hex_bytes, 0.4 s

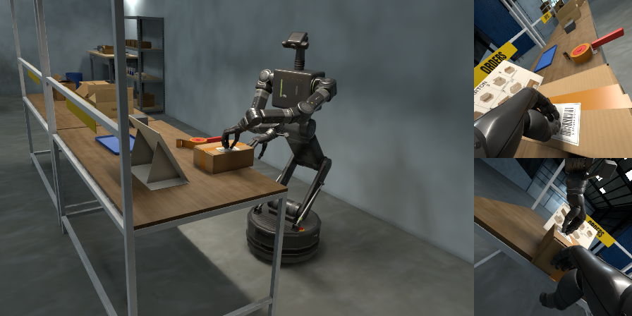R 135 670 2018, -34 90 -26, -72 -43 -54, 58, tips 15 9 125, 21 84 125, 4 81 125, -13 85 121, -27 87 109. L -10 590 1910, -13 99 5, 91 14 -40, 5, tips 16 -37 124, 21 -56 126, 4 -56 125, -13 -57 122, -27 -59 109. Base. Camera 1491, 2 32 95, 100 -5 0

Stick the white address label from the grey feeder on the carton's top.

7F592788E80080080053A80080080080080080080282080980080080080080080080E80C803800800800E3C8097F88108008008008008008008008008008008008008048007FF
